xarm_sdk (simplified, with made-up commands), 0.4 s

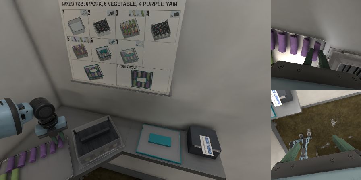R 329 -362 1023, 0 0 -100, 0 -100 0, 110. L 430 466 838, -1 0 -100, 69 -72 -1, 20. Base. Head 14 35. Camera 170 21 1388, 80 20 -57, 24 -97 0
right.set_servo_cartesian([328.7, -361.9, 1022.7, -180.0, 0.0, 0.0])
right.set_gripper_position(850)
left.set_servo_cartesian([430.2, 466.4, 838.2, -179.5, 0.6, 43.9])
left.set_gripper_position(151)
base.move(0.0, 0.0, 0.0)
head.move(13.9, 35.0)

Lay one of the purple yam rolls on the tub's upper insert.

right.set_servo_cartesian([328.5, -362.1, 1022.7, -180.0, 0.0, 0.0])
left.set_servo_cartesian([448.9, 427.5, 903.3, -179.6, 0.5, 43.9])
left.set_gripper_position(119)
base.move(0.0, -0.1, 0.0)
